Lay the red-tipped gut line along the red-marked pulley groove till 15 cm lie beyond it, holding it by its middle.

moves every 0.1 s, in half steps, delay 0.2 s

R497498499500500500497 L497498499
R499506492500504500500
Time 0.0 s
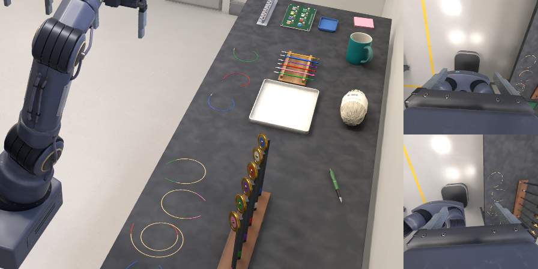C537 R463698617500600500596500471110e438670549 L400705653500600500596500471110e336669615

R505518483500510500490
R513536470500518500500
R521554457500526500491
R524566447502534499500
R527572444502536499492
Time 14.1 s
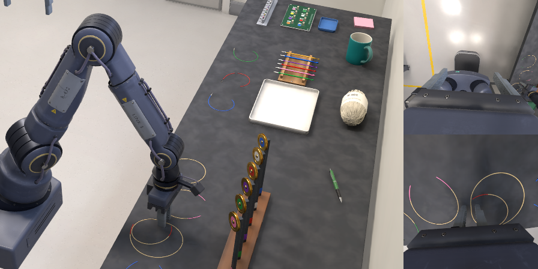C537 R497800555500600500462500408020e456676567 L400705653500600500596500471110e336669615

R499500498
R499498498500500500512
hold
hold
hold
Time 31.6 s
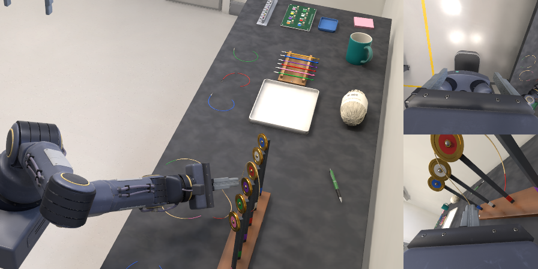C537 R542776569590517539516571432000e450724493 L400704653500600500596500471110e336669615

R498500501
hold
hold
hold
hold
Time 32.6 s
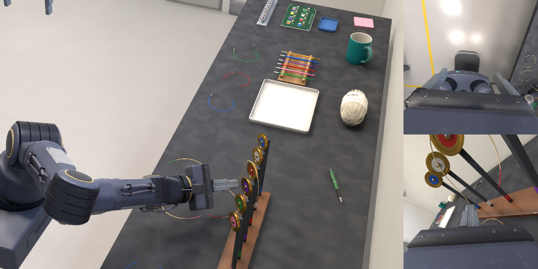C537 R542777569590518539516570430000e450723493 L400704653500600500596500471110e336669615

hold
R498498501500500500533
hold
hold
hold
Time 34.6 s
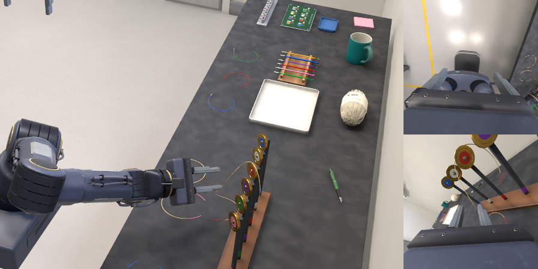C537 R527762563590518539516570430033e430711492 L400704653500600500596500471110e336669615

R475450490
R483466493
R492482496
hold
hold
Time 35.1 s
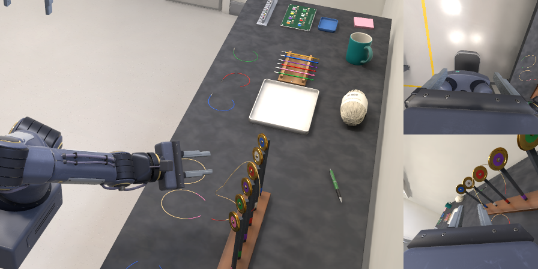C537 R523753561590518539516569430033e417704495 L400704653500600500596500471110e336669615

R498498501
hold
hold
hold
hold
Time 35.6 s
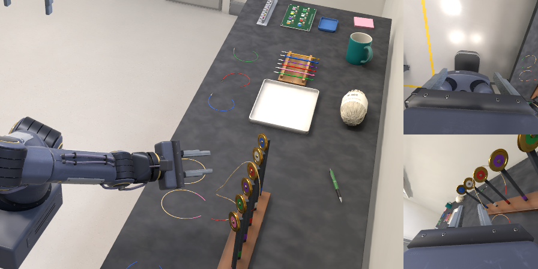C537 R523753561590518539516570430033e417704495 L400704653500600500596500471110e336669615

hold
hold
hold
hold
hold
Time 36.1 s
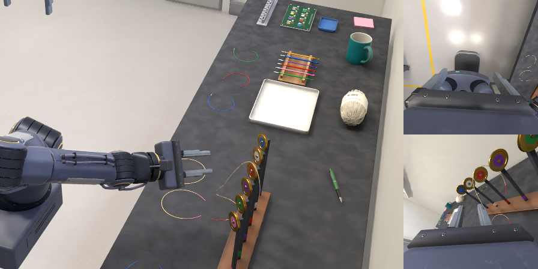C537 R523753561590518539516570430033e417704495 L400704653500600500596500471110e336669615

done
